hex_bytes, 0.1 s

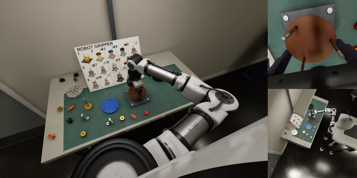R 6 550 430, 0 100 0, 43 0 -90, 108. Base. Head -21 51. Camera 1472, 0 78 63, 100 0 0

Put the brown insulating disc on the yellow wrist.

8047F68298008008001BD800800800800800
